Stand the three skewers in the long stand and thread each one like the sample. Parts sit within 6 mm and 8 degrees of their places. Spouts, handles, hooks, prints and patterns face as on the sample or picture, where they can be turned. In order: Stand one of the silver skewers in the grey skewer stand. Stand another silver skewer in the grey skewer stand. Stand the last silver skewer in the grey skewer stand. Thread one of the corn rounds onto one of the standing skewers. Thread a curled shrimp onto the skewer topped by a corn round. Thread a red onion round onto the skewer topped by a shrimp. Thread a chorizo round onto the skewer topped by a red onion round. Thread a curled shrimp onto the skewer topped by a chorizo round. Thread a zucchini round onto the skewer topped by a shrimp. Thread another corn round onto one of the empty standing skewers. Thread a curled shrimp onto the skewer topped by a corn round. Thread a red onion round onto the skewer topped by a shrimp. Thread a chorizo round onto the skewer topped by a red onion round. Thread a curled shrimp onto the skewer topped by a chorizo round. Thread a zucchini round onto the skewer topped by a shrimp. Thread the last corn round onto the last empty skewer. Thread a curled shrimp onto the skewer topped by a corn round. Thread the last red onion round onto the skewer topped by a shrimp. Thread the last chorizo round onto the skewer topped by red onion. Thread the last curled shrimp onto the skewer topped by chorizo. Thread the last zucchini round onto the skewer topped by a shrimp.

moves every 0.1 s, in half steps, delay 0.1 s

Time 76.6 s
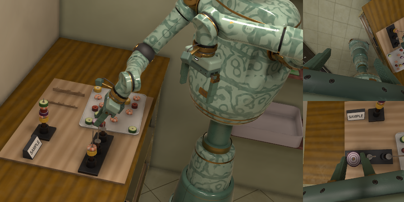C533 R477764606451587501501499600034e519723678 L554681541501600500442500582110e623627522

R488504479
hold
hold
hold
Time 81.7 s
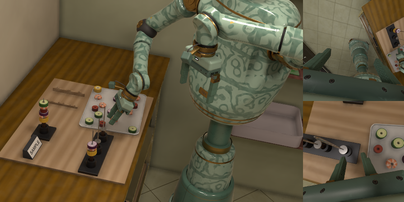C533 R489793655452587489476499597038e522716724 L554681541501600500442500582110e623627522

R458542584500488500500
R472540563500490500500
R486534540500492500500
R497520518
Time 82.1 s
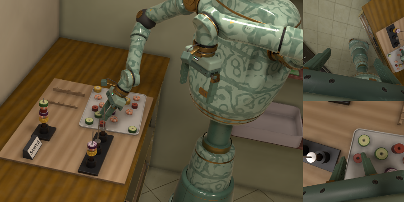C533 R481801671453587485468499595038e520708733 L554681541501600500442500582110e623627522

hold
hold
hold
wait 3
R500498497
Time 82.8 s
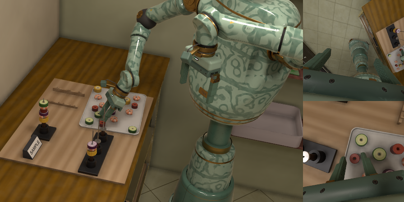C533 R481803673453587484467499594038e521708733 L554681541501600500442500582110e623627522

hold
hold
hold
R501508502
R501518502
